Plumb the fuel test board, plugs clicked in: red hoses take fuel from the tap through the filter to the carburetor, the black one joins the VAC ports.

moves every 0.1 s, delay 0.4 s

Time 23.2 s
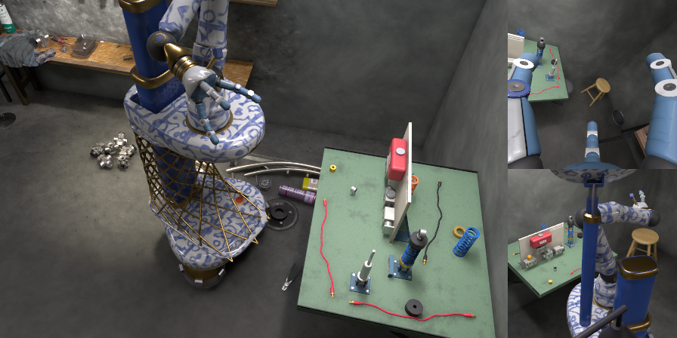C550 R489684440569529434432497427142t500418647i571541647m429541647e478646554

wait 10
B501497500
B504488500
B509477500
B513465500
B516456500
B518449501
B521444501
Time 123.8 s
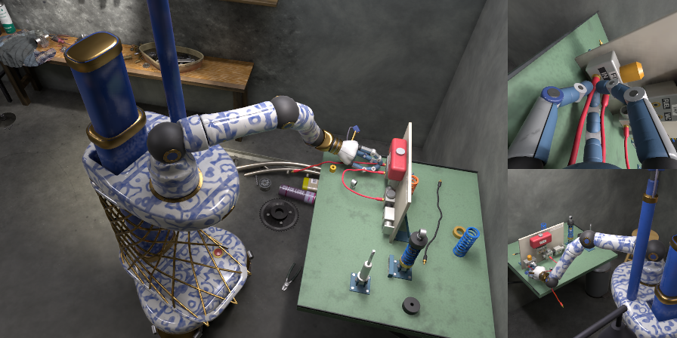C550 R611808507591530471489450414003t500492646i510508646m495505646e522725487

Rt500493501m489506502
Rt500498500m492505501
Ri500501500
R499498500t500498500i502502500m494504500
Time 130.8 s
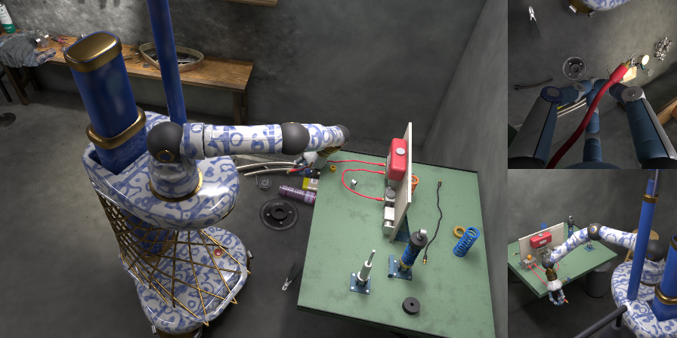C550 R546830520456589514456465583003t500491647i509505647m493504647e528727463

Rm507496496
R500499499t500501499i498499498m503498498
R500497498501500500500t500492499i506504499m494503498
R500496497501501499500t500487499i512507499m487507499
R500496497501502499500t500486500i512507500m487508500
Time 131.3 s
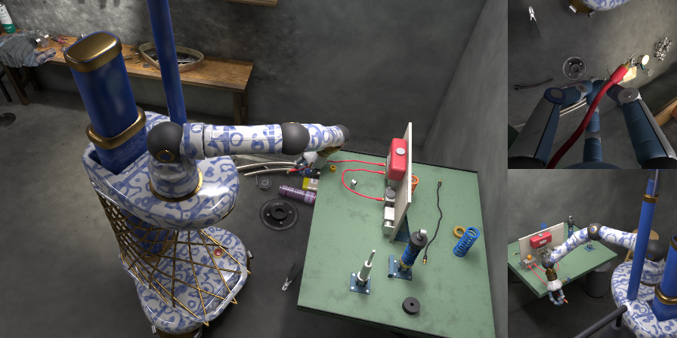C550 R546830520456589514456465583000t500493647i507504647m494504648e528727463

R500496498
R500496498501501500500m495503500
R500496498501501499500
R500496498501502499500
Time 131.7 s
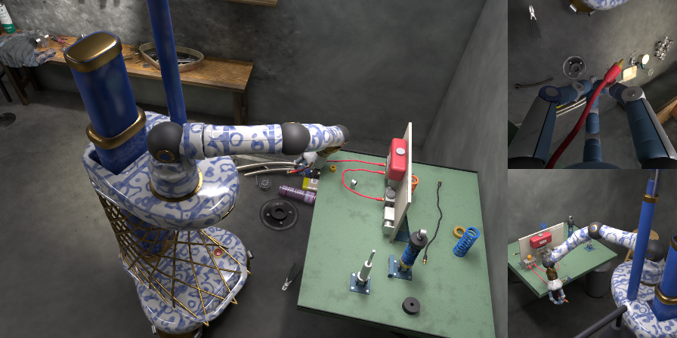C550 R546829519457589516457465583015t500484646i513508646m488507646e528725460

R500497498
hold
hold
R500503502501500501500t500503500i498499500m501499500
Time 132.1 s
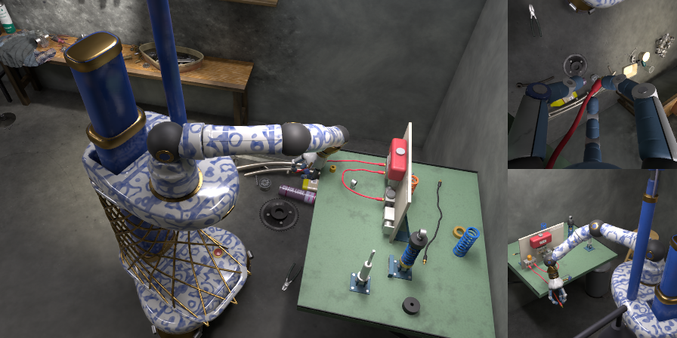C550 R546827518459589518458464583029t500477647i520511647m481511646e528723458

R500506504502501503500t500506500i496497500m504498500e500515500
R500505503e500513499
Rt500506500i495497500m504498500e500507497
R499500500t500506500i495498500m504497500
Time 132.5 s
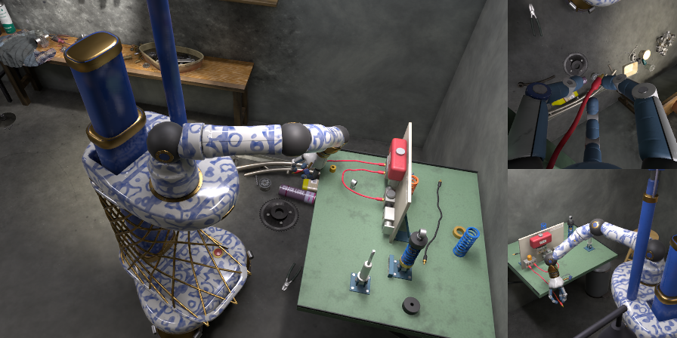C550 R546827518459589518459464584030t500477647i520511647m480512646e528723458

Rt500506500i495498500m504497500
Rt500506500i495497500m504497500
Rt500506500i495497500m504498500
Rt500506499i495497499m504498500
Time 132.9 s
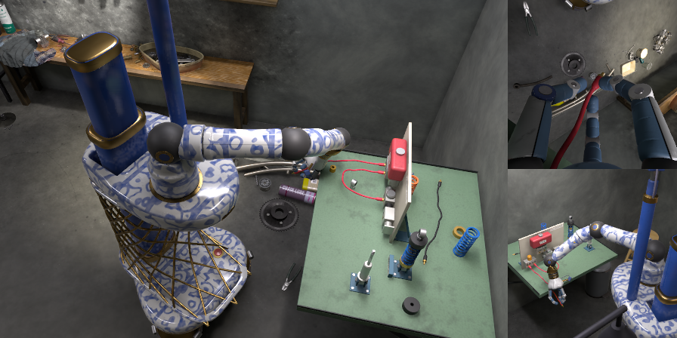C550 R546828519457588520460461583020t500483647i516509647m484510646e528727457

Rt500507499i500499499m504498500
Rt500501499m505497500
hold
Rt500508496i492496496m507495496
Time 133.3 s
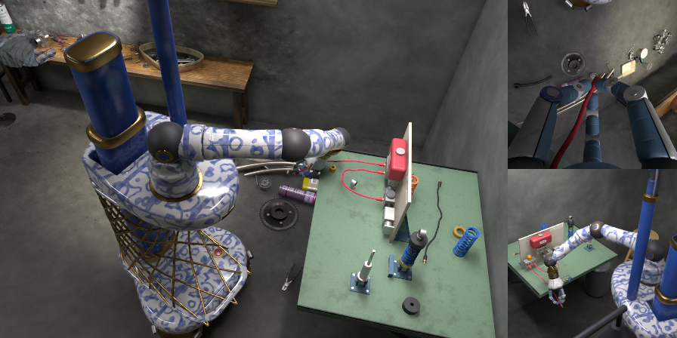C550 R546828519457588520460461583008t500490648i511507648m488507647e528727457

Rt500510496i491495496m508495495
R500498500
R501490500
R501478499500499499500m508494495
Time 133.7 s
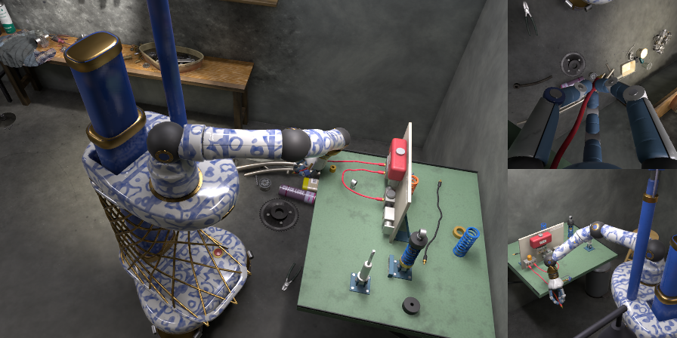C550 R546828519457588520460461583007t500490648i511506647m490506648e528727457

R503462498501494495500
R504451496502489490500
R506452494502483485500
R508459492502478483500
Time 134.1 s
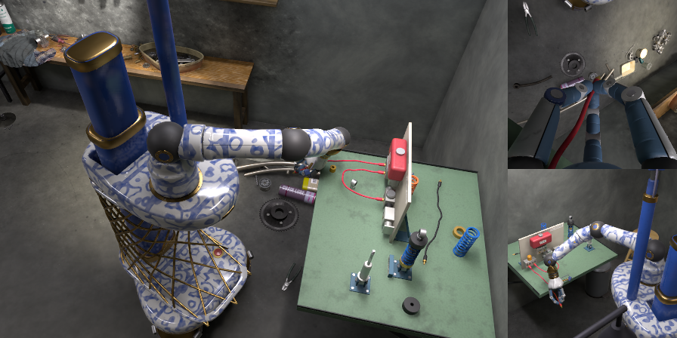C550 R546827519457588520460461583004t500492648i508505646m490507648e528726457

R509468491500476482500
R509474491498475482500
R510479491495473482500
R510483491493473483500
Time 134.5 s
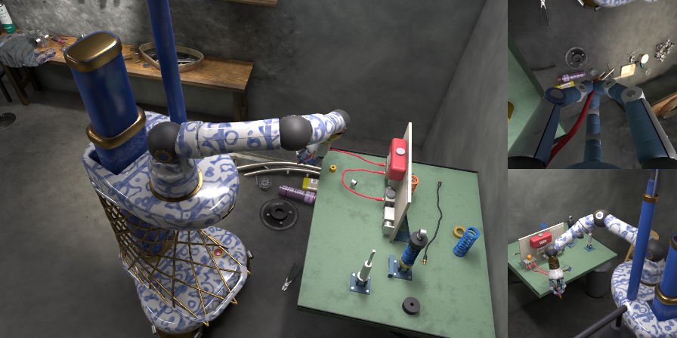C550 R548809517467593516443467575004t500493648i508505646m490508648e526708452

R510486491491473485500
R511486491490473486500
R512487490488474487500
R512488491486474488500
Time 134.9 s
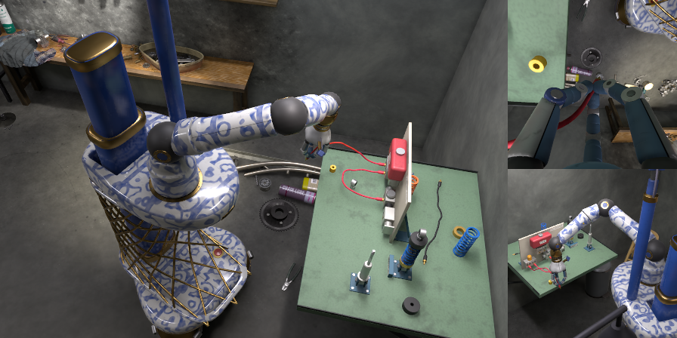C550 R553797512493600504410492543004t500493648i508505646m490508648e521689452

R513489491484475488500
R514490490483475489500
R515490490481475490500
R516491489480476491500
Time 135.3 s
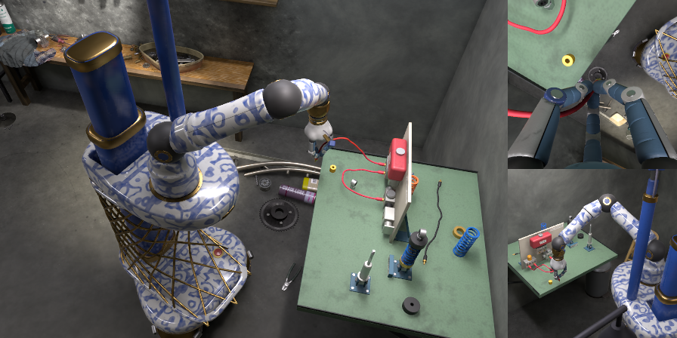C550 R558792508513599491401513509004t500493648i508505646m490508648e518683455

R517492489479477491500
R517493488479478492500
R518493489478478493500
R519494489477478493500
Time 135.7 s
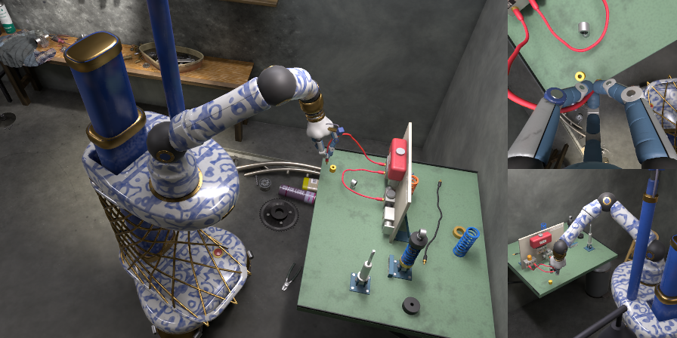C550 R564788503534591476409526467004t500493648i508505646m490508648e515678462

R519496490476479493500
R519497490476479494500
R519498491476479495500
R519500491476479495500
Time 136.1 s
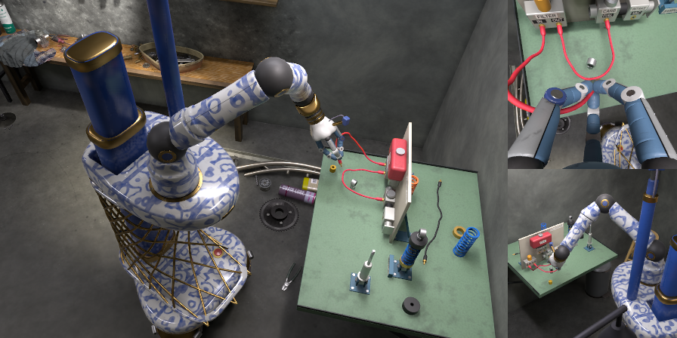C550 R573784498554576465430519431004t500493647i508504646m490508648e514678469

R518502493477479496500
R519505494477478497500
R521510495479478498500
R523516495481481498500
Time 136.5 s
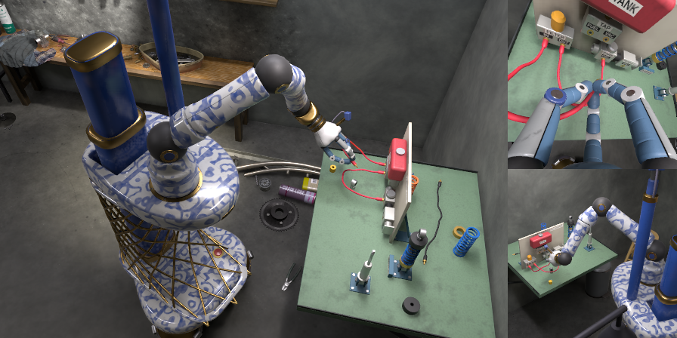C550 R582782493572558461456494410004t500493647i508504646m490508648e514681474

R521517495487487498500
R515515497494494499500
R508509498
R502503499500499500500
